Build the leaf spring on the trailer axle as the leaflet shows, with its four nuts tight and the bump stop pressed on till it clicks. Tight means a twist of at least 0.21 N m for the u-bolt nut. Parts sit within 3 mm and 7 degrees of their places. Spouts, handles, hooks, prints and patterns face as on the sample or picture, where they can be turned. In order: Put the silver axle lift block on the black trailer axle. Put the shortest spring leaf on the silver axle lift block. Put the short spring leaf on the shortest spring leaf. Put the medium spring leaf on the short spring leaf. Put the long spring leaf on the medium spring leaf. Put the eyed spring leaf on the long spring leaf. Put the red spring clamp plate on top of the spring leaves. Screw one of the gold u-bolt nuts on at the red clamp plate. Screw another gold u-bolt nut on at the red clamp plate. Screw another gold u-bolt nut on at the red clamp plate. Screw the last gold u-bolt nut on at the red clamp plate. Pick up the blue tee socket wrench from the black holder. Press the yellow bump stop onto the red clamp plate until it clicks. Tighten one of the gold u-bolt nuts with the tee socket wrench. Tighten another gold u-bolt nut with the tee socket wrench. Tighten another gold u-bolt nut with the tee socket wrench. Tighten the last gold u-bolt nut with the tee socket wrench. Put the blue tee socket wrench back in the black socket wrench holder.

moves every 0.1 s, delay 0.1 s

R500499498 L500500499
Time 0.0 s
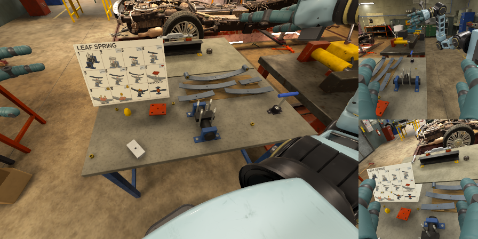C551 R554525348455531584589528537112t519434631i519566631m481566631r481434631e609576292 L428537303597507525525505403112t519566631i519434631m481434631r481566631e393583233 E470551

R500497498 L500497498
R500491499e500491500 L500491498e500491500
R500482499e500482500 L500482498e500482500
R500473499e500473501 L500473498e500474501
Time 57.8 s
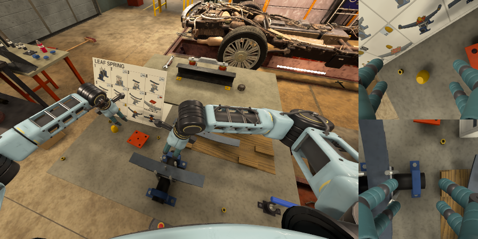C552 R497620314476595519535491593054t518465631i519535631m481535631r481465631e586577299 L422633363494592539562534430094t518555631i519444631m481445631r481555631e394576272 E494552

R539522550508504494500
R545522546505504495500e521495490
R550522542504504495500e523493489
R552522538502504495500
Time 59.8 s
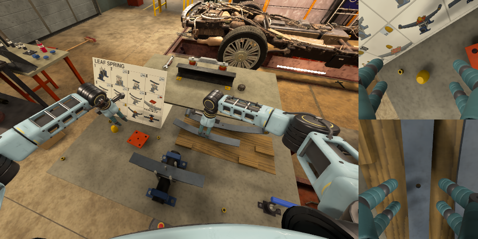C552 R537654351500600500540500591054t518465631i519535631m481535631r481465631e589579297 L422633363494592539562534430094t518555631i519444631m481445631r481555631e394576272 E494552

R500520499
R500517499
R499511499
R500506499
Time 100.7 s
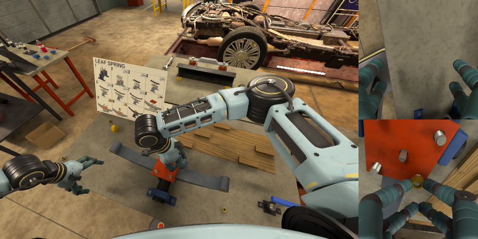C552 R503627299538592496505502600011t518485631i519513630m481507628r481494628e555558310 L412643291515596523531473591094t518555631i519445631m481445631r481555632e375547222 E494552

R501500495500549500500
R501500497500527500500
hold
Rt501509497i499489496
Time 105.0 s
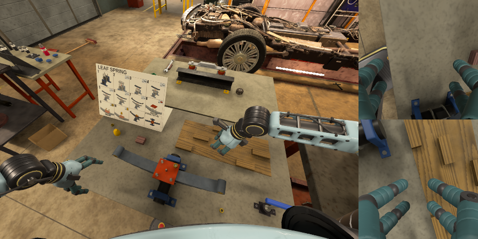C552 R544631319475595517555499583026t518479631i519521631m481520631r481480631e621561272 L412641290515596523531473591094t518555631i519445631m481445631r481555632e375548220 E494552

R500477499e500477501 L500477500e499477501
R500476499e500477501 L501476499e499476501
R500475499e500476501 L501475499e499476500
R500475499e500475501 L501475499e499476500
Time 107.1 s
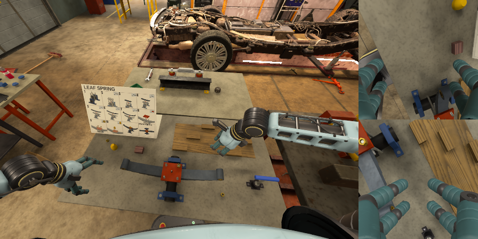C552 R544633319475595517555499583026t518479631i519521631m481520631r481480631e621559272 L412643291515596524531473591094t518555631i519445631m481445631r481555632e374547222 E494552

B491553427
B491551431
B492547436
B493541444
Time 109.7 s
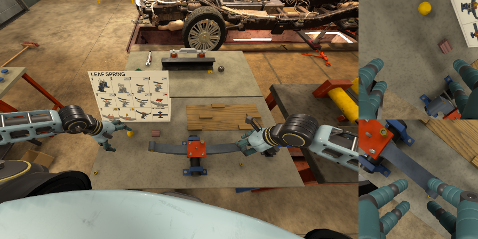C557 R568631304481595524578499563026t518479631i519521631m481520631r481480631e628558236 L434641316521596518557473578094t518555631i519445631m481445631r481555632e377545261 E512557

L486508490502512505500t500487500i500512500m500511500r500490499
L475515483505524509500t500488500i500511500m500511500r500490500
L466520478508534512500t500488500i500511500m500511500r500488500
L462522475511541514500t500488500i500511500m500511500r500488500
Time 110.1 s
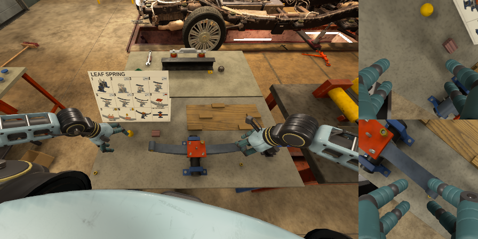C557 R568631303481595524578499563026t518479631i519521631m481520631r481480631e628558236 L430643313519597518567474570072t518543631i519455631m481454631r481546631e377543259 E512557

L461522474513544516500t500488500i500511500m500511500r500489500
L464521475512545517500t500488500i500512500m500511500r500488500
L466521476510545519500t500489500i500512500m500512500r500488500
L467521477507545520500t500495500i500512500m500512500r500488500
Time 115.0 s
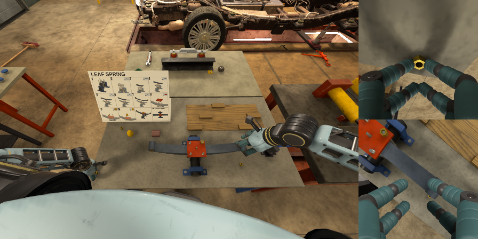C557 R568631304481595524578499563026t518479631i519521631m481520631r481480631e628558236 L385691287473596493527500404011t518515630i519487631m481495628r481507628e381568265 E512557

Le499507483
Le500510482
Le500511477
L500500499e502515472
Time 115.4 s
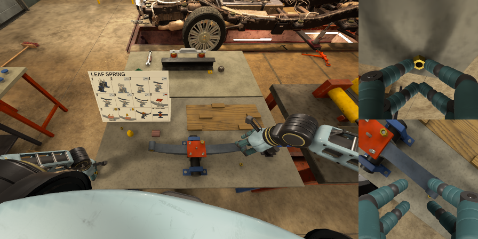C557 R568631304481595524578499563026t518479631i519521631m481520631r481480631e628558236 L385691287474596492527500404011t518515630i519487631m481495628r481507628e380571260 E512557

Le504518466
Le508523461
Le513527456
Le520532454
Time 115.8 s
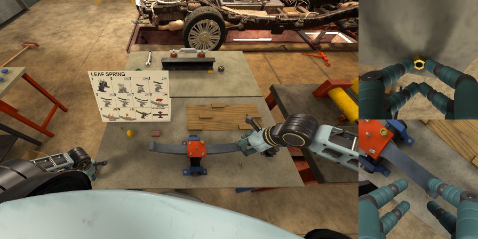C557 R568631304481595524578499563026t518479631i519521631m481520631r481480631e628558236 L385691287474596492527500404011t518515630i519487631m481495628r481507628e381576250 E512557

Le527536454
L499499499e533538457
R501502494501498499500 L500496499e526527469
R501506486501494498500 L501490499e511509483
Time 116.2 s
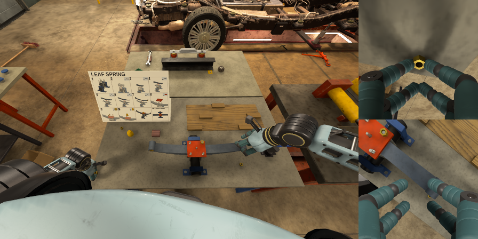C557 R568631304481595524577499563026t518479631i519521631m481520631r481480631e628558236 L385691287474596492527500404011t518515630i519487631m481495628r481507628e389588235 E512557

R502512472500486497500 L510483497504496500500e499492488
R502519458499477497500 L522478493508491499500
R503524447497467499500 L536476489517485494500e512489458
R505528441496461501500 L546476485527480490500e530491436
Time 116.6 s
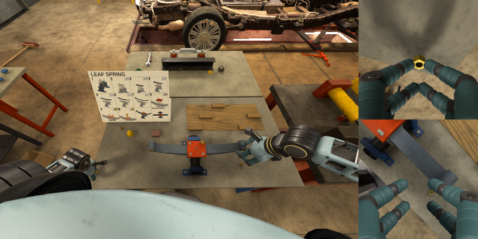C557 R569636294480596520565497576026t518479631i519521631m481520631r481480631e629558231 L389685286475597496533505406011t518515630i519487631m481495628r481507628e391588228 E512557

R507532441499457500500 L553476482530475485500e546492427
R509536443504455498500 L556477482528471480500e558492430
R513540454511455494500 L558478483520468476500e571500440
R516544469517456491500 L560480484511465472500e585509453
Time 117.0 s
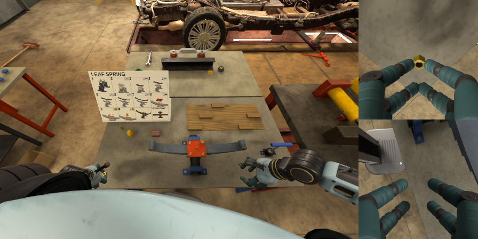C557 R571647275474596510521495598026t518479631i519521631m481520631r481480631e629557221 L407678281490597521561523424011t518515630i519487631m481495628r481507628e403585207 E512557

R520544491519458487500 L561482486501463471500e587516470
R521541512520460482500 L562483488493462470500e574516485
R521535531517461478500 L562483492486462472500e557518499
R520530543514462474500 L561484495479463475500e537520508
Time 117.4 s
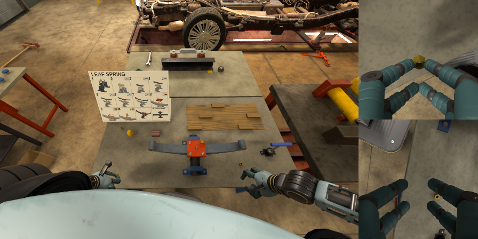C557 R577661273483596521470475592026t518479631i519521631m481520631r481480631e628559220 L427672276512597523591499458011t518515630i519487631m481495628r481507628e430589194 E512557

R519528550508463471500 L560484498474463481500e529525516
R519528553504464469500 L559484501470463487500e514528523
R518529552500467472500 L560483505470462494500e501530527
R517530548498471478500 L561482508471461501500e489531533
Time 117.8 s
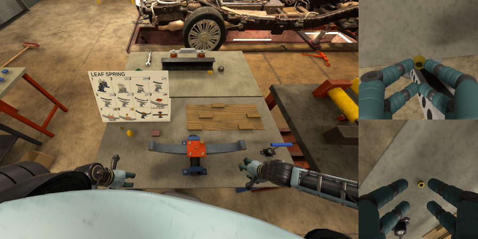C557 R585672288503596526427484567026t518479631i519521631m481520631r481480631e626567235 L447666274526597503597474504011t518515630i519487631m481495628r481507628e441596197 E512557

R512527536498479485500 L563481512474459505500e473532541
R508522523499487492500 L564480514479457507500e465532550
R503514511 L563481517484456506500e469531555
L562481520488456505500e481528557
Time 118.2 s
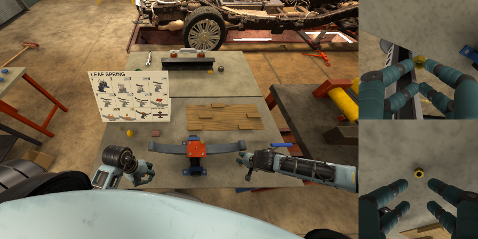C557 R589681299513596526412499548026t518479631i519521631m481520631r481480631e621572249 L468660278523596487583487554011t518515630i519487631m481495628r481507628e435606209 E512557

R500502500500500499500 L561481524492456503500e492525558
L560481527495457501500e499521559
L560482529498458499500e501517560
L560482530500459498500e502513563
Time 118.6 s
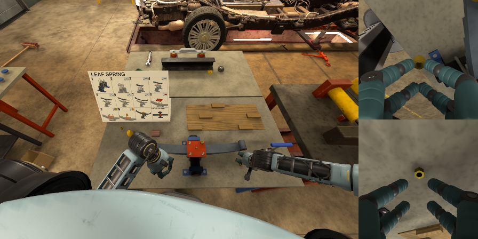C557 R590682300514596526412500547026t518479631i519521631m481520631r481480631e620573251 L489654286525596491546497589011t518515630i519487631m481495628r481507628e431615228 E512557

L560483531501461498500e507509569
L559485531501463499500e516504573
L555490529499468499500e524500567
L550495527496474499500e528496556
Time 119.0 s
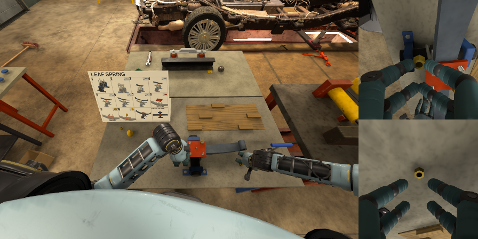C557 R590682300514596526412500547026t518479631i519521631m481520631r481480631e620573250 L509648297526596503504496600011t518515630i519487631m481495628r481507628e434619250 E512557

L536502520496482498500i500513494e521495539
L521507512e510495524
L509508505e501497513
hold
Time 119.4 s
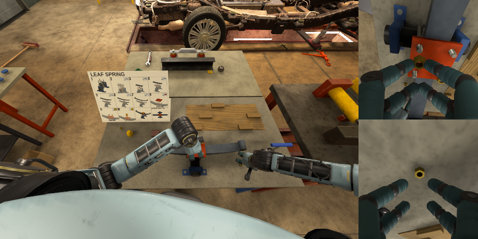C557 R589683299514596526412500547026t518479631i519521631m481520631r481480631e619573250 L521649303526596505484500599011t518515630i519488631m481495628r481507628e441617265 E512557

hold
hold
hold
L499500499
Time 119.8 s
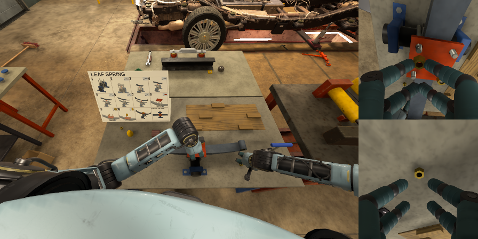C557 R589682300514596526412500547026t518479631i519521631m481520631r481480631e620573250 L522650303527596505483500599011t518515630i519488631m481495628r481507628e441617267 E512557

hold
R498499499 L497500499
R497499500 L497500499
hold
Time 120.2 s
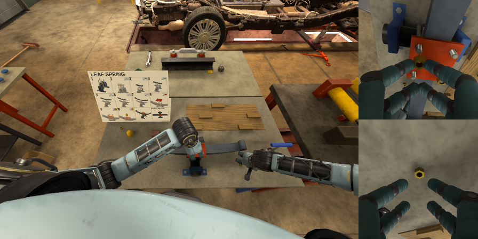C557 R589682300514596526412500547026t518479631i519521631m481520631r481480631e620573250 L521650303527596505483500599011t518515630i519488631m481495628r481507628e441617266 E512557

hold
hold
L495501498499500500500
L492502497e491498504
L492504497e489497507
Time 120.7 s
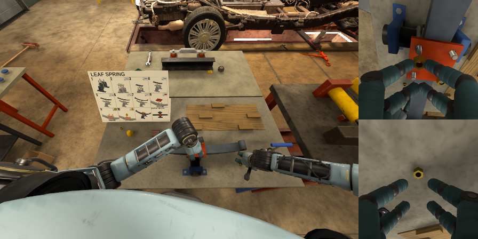C557 R589682300514596526412500547026t518479631i519521631m481520631r481480631e619573250 L521650303527596505483500599011t518515630i519488631m481495628r481507628e440617266 E512557

R499499499 L495505499e490496509
L498506499e493497508
L499507499e494497508
L499508499e494497508
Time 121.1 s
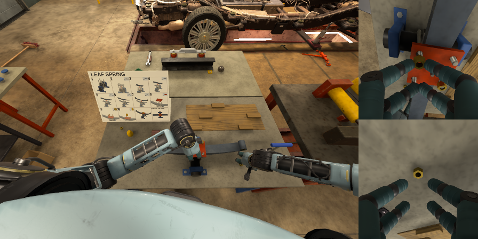C557 R589682300514596526412500547026t518479631i519521631m481520631r481480631e620574250 L519652303527596504483501599011t518515630i519488631m481495628r481507628e437616269 E512557

L499507499499504499500e492495512
L498505497499522499500e488487527
L498503494500543500500
L497502492500559500500
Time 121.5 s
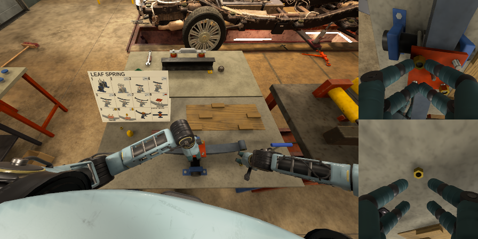C557 R589682300514596526412500547026t518479631i519521631m481520631r481480631e620573250 L519654302528596502491501600011t518515630i519488630m481495628r481507628e434614273 E512557

L495502492500566500500
L494502492499568500500
L493502493499568500500
L491501494499569500500
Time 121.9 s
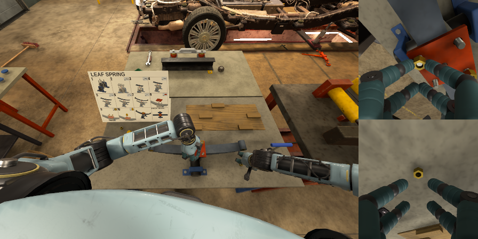C557 R589683300514596526412500547026t518479631i519521631m481520631r481480631e620574250 L518655300521596484558501582011t518515630i519488630m481495628r481507628e434608285 E512557

L491501495499569499500e518484524
L490501497499569499500e520485521
L490502498499569500500
L490502500500569500500
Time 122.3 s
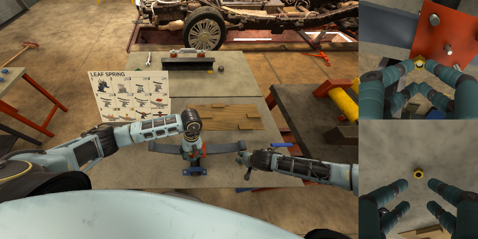C557 R589682300514596526412500547026t518479631i519521631m481520631r481480631e620574250 L515655298504596473599501517011t518515630i519488630m481495628r481507628e439602294 E512557

L490502502500569500500
L491501503500569500500
L492501505500569501500
L493502506500569501500e515484512
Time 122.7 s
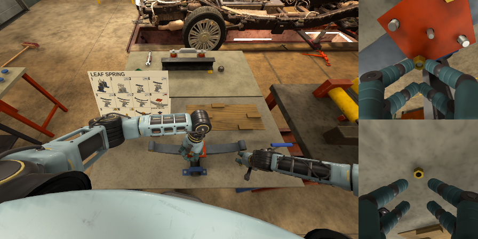C557 R589682300514596526412500547026t518479631i519521631m481520631r481480631e619573250 L512655299484596479581501441011t518515630i519488630m481495628r481507628e445596300 E512557

L495502506499569501500e512485510
L496501507499569501500
L498502507500569501500
L500502507500569501500
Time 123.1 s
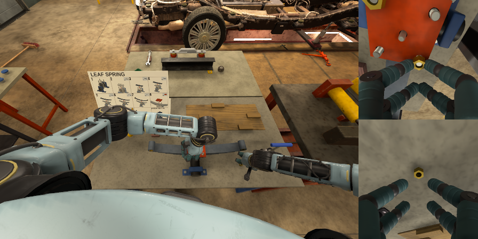C557 R589682300514596526412500547026t518479631i519521631m481520631r481480631e619574250 L511655302473596497515501401011t518515630i519488630m481495628r481507628e449590305 E512557

L501502507500569500500
L502501506500569500500e497482511
L503501505500565501500e495483510
L502501503500547501500
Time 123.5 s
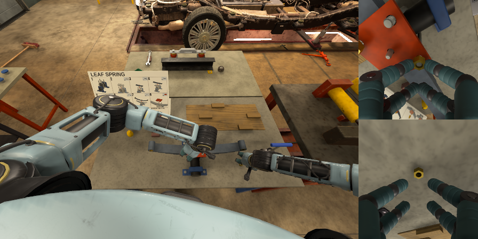C557 R589683300514596526412500547026t518479631i519521631m481520631r481480631e619574250 L512655305480596517440502420011t518514630i519487630m481495628r481507628e450583309 E512557

hold
hold
hold
L498502499
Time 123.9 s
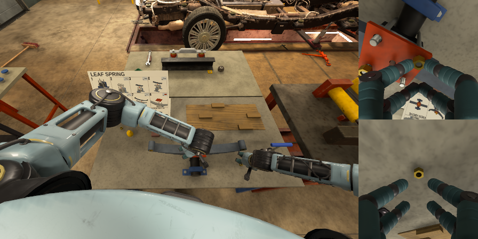C557 R589682300514596526412500547026t518479631i519521631m481520631r481480631e619573250 L513655306487596524413501450011t518514630i519487630m481495628r481507628e448580311 E512557

hold
R499503500
R500509502
R501515504
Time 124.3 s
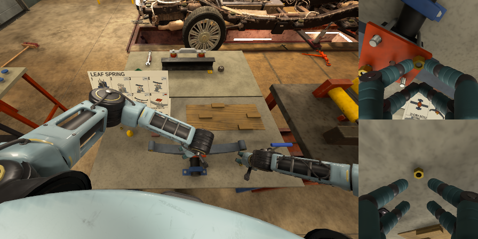C557 R589683300514596526412500547026t518479631i519521631m481520631r481480631e619574250 L513655306488596524413501450011t518514630i519487630m481495628r481507628e448580311 E512557

R502519505
R501517504
R500513502
R499508501
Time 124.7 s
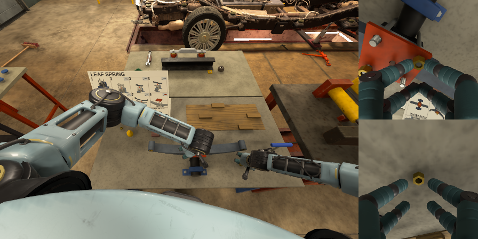C557 R590689301514596526412500547026t518479631i519521631m481520631r481480631e617577253 L513655306488596524413501450011t518514630i519487630m481495628r481507628e448580311 E512557

hold
hold
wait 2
Rt500505500i500496500m500496500r500504500 L498501499t500497499i500507498m500503499r500497499
L498500499t500501500i500501500m500499500r500499500
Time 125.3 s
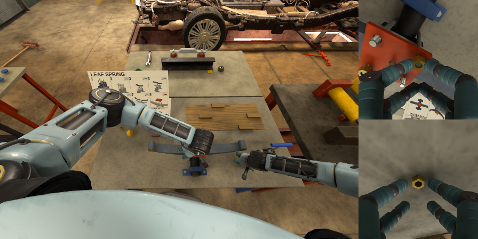C557 R590691302514596526412500547026t518479631i519521631m481520631r481480631e616578253 L513655306488596524413501450011t518514630i519487630m481495628r481507628e448580311 E512557

Rt500505500i500496500m500496500r500505500 Lt500502500i500498500m500498500r500502500
Rt500505500i500496500m500496500r500504500 L498498500t500504500i500496500m500496500r500504500
Ri500496500m500496500r500504500 L498492500501499500500t500504500i500496500m500496500r500505500
Ri500496500m500496500r500504500 L496484501501496497500t500502500
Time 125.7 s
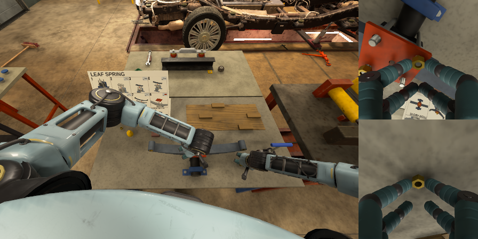C557 R590691302514596526412500547015t518485631i519516631m481516631r481484631e616578253 L513655306487596524413501450016t518516630i519484631m481492628r481509628e448580311 E512557

Rt500502499i500497499m500498499r500503499 L488477507500485488500i500497500m500492501r500506501
Rt501505498i500492497m500494497r500507497 L479474514499474478500t500501501m500491502r500507502
Rt501508496i500488494m500490495r500510495 L470479520497467471500t500502501i500498500m500492502r500507502
Rt500508497i500488495 L465487524495463468500m500494502
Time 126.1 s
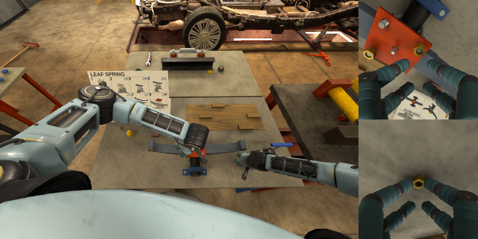C557 R590691302514596526412500547013t518486631i519515631m481512630r481489630e616578253 L510648308495597523422510439022t518519630i519481631m481485629r481515629e439578312 E512557

Rt500508497i500488495m500493498r500506497 L463496525494460470500i500499500r500503501
R499498499 L463501526494457475500
R500494498m500496499 L464504526494455482500
R499488497 L465506526494452487500r500501500
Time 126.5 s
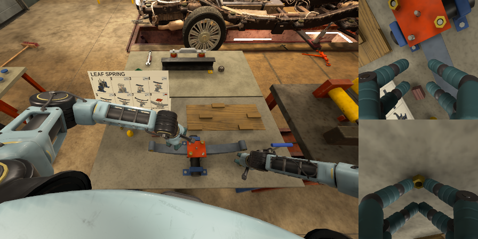C557 R590690301514596526412500547011t519487630i519514630m481506628r481494627e617578253 L500645316519596520463526411025t518520631i519480631m481480631r481520631e415577304 E512557

R492480489500498500500 L466508525495451491500
R483473478500496501500 L466509524495450493500
R474470466500492504500e515483480 L467509522496450493500
R467470457500490507500e515484475 L467509521496450493500
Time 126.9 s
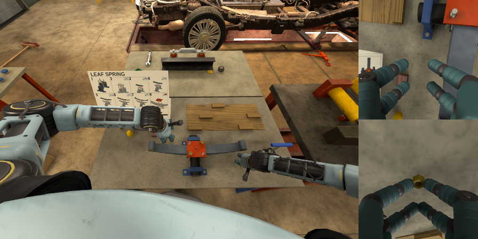C557 R588685298513596526411500546011t519487630i519514630m481506628r481494627e619575250 L488648326519595524521520404025t518521631i519479631m481480631r481521631e404577297 E512557

R463472452500487511500e515484470 L468509520497450492500
R461474450499486515500 L468509520497450491500
R460475451496484517500 L468509519497450490500
R458475455493484517500e509488473 L467509518497450488500
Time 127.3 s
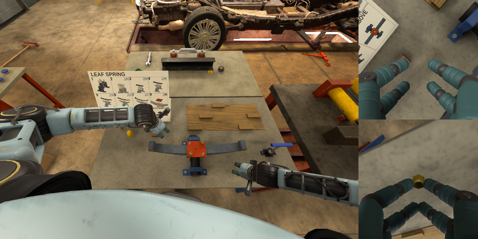C557 R576675284499596527406490533011t519487630i519514630m481506628r481494627e624570241 L477651333512595529572512431025t518521631i519479631m481480631r481521631e401579293 E512557

R454472464490483515500 L467509516497451488500
R450469476488483512500 L467508516497451487500
R447466496490483508500 L467508515498451487500
R447466515493483504500 L466509515498451487500
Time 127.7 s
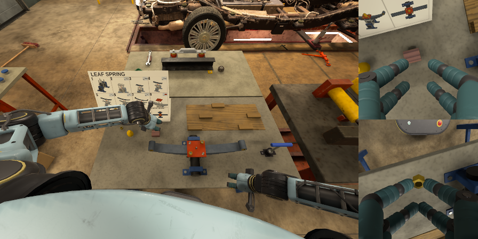C557 R561666272479596516404476517011t519487630i519514630m481506628r481494627e626566235 L466654340508595531598498482025t518521631i519479631m481480631r481521631e397579289 E512557

R452467533499484501500 L466509514499451487500
R458470544505485498500e479498555 L465509513499451487500
R465475548511488495500i501488495e476498551 L465508512499451487500
R470479547514490491500i501488495 L465508511500450487500
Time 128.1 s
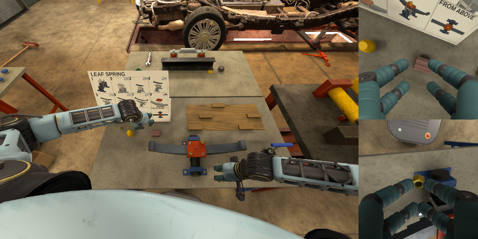C557 R545655280474596508403474500011t519487630i519514630m481506628r481494627e622567251 L455657345504595532591483538025t518521631i519479631m481480631r481521631e394579285 E512557

R474482543516492487500i501488495 L464508510500450487500
R476484542516494485500i501488495 L464508510501451487500
R476489542513495486500i501488495 L462509509501451487500
R477494541509495489500i502488495 L462509509502451487500
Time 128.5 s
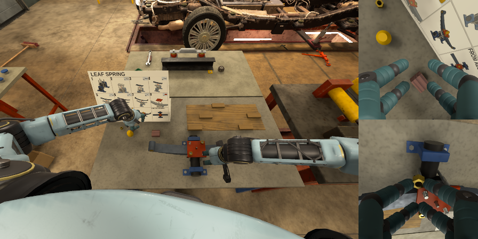C557 R536649296486597521402489486011t519487630i519514630m481506628r481494627e612567267 L443660349500594533551472581025t518521631i519479631m481480631r481521631e392579282 E512557

R483501530i502488495 L461510509502451487500
R491507517503498497500i502488495 L461511509503451486500
R497508506i502488495 L460513508502452484500
Ri502488495 L460515508501453481500
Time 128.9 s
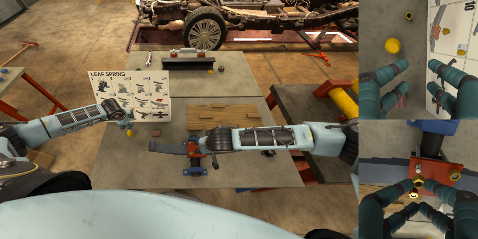C557 R530649307494596528402500482011t519487630i519514630m481506628r481494627e603568276 L430664352496594533494466594025t518521631i519479631m481480631r481521631e391579278 E512557

Ri502487495 L460518508499456477500
Ri502487495 L461521508498458473500e500502498
Ri502488495 L465527508497461471500
Ri502488495 L469531507496464472500
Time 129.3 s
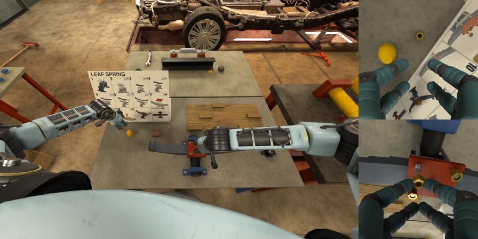C557 R529650308494596529402500481011t519487630i519514630m481506628r481494627e602568277 L416671355503595531440477577025t518521631i519479631m481480631r481521631e389579277 E512557

Ri502487495 L479529504497473479500
Ri502487495 L489524501498483488500
Ri502487495 L497514500
Ri502487495 L500507499
